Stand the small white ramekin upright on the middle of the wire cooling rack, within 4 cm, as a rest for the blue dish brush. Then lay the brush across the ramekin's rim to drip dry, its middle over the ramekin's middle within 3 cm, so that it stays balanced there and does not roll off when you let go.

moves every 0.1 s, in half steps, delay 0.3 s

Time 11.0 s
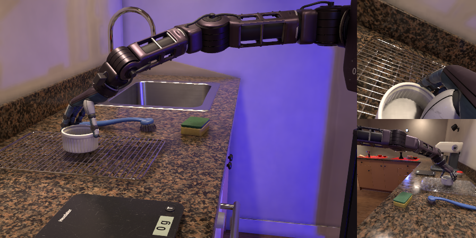C516 R439577484488597477410500544081t512490603i517588604m503587606r489583602l477580590e523519518

hold
R502500500
hold
hold
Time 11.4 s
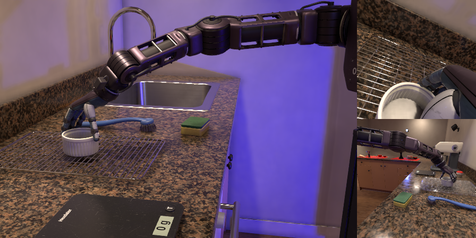C516 R439579484488597477410500544081t513490603i517588604m503587606r489583602l477580590e523520517

R504502499t499518504i500489503m501494501
Rt500506502i500496501m500498500r500499500l500501500
Rt500499500i500501500m500501500r500501500
Rt500497499i500502499m500503499r500503500l500503499
R502500498t499496498i500504499m500505499r500505500l500504498
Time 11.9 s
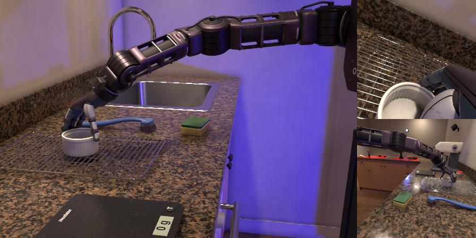C516 R439579484489597476410500544081t513489603i518589604m503587606r489583602l477581590e523521517

Rt499489494i500512492m500513493r500515494l500516489
Rt500489493i499510493m500511494
Rt499494496i500511492r500511494
Rt500500499i500503497
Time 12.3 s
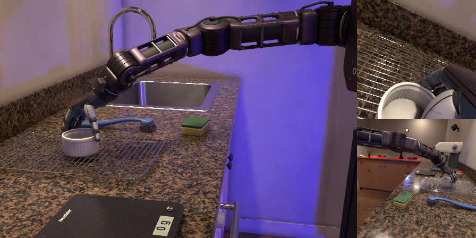C516 R439579484488597477410500544081t513483601i518593602m503594603r489590601l477586587e524521516

Ri500500499
Rt500501500i500498501l499502498
hold
R504494499
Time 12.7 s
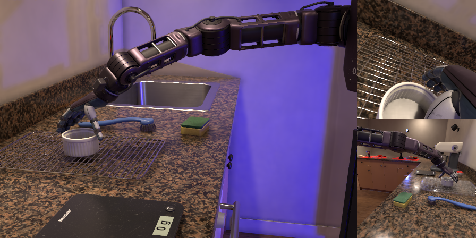C516 R439579484488597477410500544081t513478597i517602596m503601599r489601595l477596579e524521517

R504480499
R504464499
R504440501500504500500
R505422507502510500500
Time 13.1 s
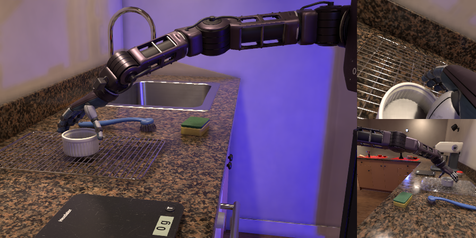C516 R439578484488597477410500544081t513478597i517601597m503601599r489601595l477596580e523520517

R510422519502522500500
R516436534500532500500
R520458550500538498500
R522476560500538498500
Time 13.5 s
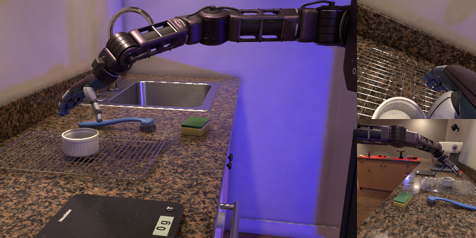C516 R440564486486597478414500551081t513478597i517600597m503601599r489601595l477596580e523512520

R524490565502538498500e504482532
R525498567502538498500
R524500565502538500500
R524502565502538500500e503488522
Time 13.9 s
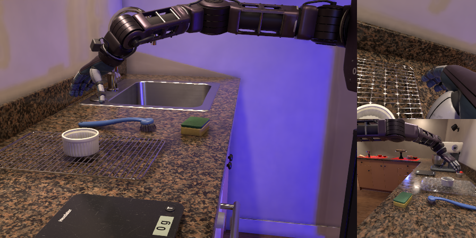C516 R444558498482597483432500573081t513478597i517600597m503601599r489601595l477596580e524507527

R524500565500538498500e504478518
R524500565500538498500e504482516
R524504565502540498500e504494514
R522508566502540498500e503496510
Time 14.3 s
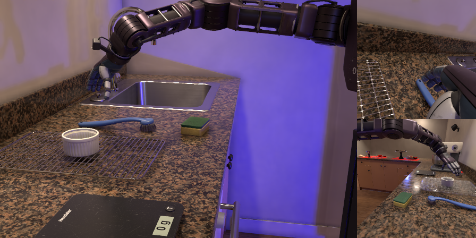C516 R448559512478597489454500589081t513478597i517600597m503601599r489601595l477596580e525504533

R522512564502538500500e503490506
R524516561502538500500e502490502
R522522560500538498500e502498498
R521526558500536498500e498506496
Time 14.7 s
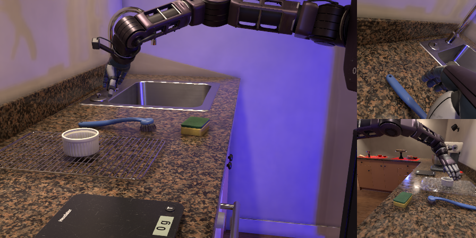C516 R452561526477597496482500598081t513478597i517600597m503601599r489601595l477596580e526502535

R518524546502530500500e495512495
R514518534502522500500e495512495
R508510519502512500500
R505502505500504500500
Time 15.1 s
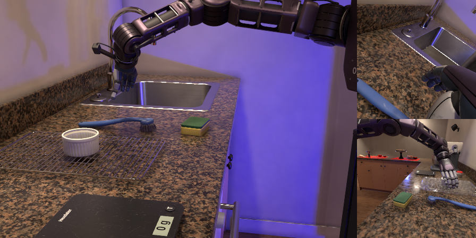C516 R456566538477597502507500600081t513478597i517600597m503601599r489601595l477596580e526502535

hold
hold
hold
hold
hold
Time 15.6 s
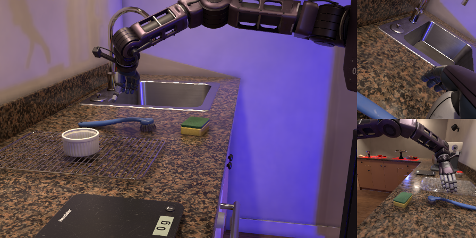C516 R456567541477597503512500599081t513478597i517600597m503601599r489601595l477596580e526503535

R502498498
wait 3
Ri500499501
Rt500503502i501497503m501498501r500493503
Rt500506504i502493505m501495503r500464503l501484508
Rt502509505i502490506m502491505r501438482l503453505
R504498499t501509505m501491505r502445460l506439482
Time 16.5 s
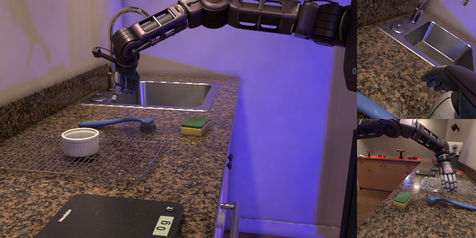C516 R456567541477597503512500599081t513479597i518600598m503601599r489600596l477596580e526503534

Rl504457462
Rt499503502r500495479l503484469
Rr501499495l500498486
Ri500499500r501500498l501500498
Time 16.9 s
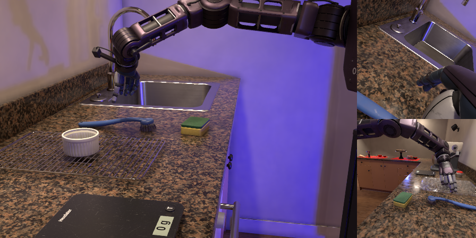C516 R456567541477597503512500599081t514488603i520590604m505591605r491534564l482534566e526503534

R504506501t499512501i500485501m500488500r501499497l500500497
R505522507t500514501r500500497
R505542511t500512501i500487500m500488500
R506560513500502498500i500488500m500488500
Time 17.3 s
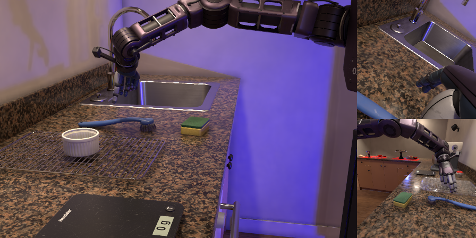C516 R456568541477597503512500599081t513491604i519585605m505587605r492534558l482532552e526504534

R505560509t500503499i500494500m500488500e495548495
R504548503500500500500t500503498i500495500m500495500
R504536501t500508499m500496500
R504528499t500501500i500497500
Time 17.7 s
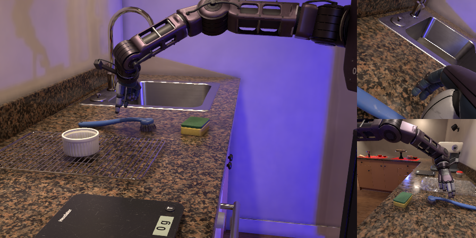C516 R457579543479598503513500599052t513504605i519568605m505570605r491534556l482532550e525511534

R504518499t500508500i500494500m500493499r500500498l501501498
R502508500t500503500i500499500m500499500r500500499l501500500
Rt500513498i500496499m500496499r500500498l500500499
Rt500501500i500503500m500502501r500500501l500500501
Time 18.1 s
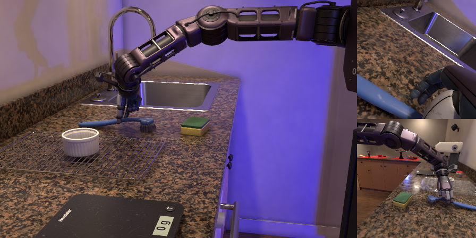C516 R457586544478598503513500599043t513509605i519565605m505565605r491534555l482533550e525515533

hold
Rt500508501i500490501m500490501
Rt500511500i500489500m500488500
Rt500512500i500487500m500487500
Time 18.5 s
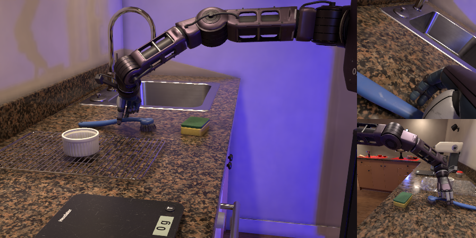C516 R457586544478598503513500599037t513515604i520565605m505565605r492534555l482533550e525516532

Rt500503499i500497499m500498499
Rt500507498i500496499m500497498r500500498l500500499
Rt501512496i499494498m500495497l500500498
Rt501514496i499493498m500494498r500500497l501500498
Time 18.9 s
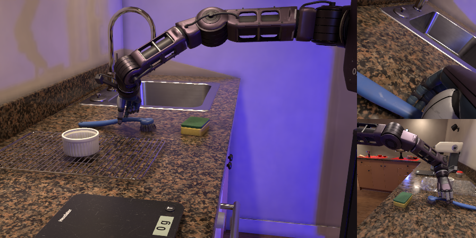C516 R457586544478598503513500599015t513525605i520553606m505552606r492534556l482533550e525516532

Ri499492498m500494498l501500498
R504490499m500494498r500500498l501500498
R504474499r500500498
R504450499t502513496r500500498l500500498
